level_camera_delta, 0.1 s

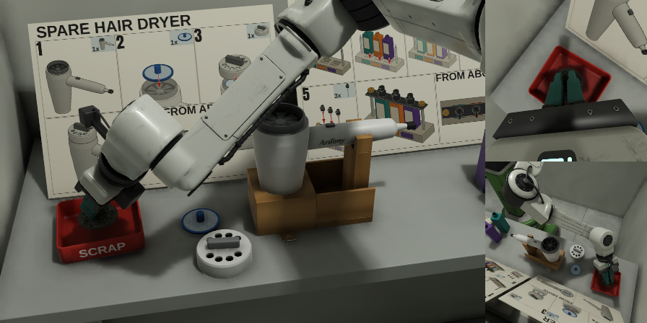R -254 585 759, -50 79 35, 57 0 82, 12. Camera 643, -2 56 83, 100 4 0

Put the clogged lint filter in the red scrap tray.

R501519500500500500488
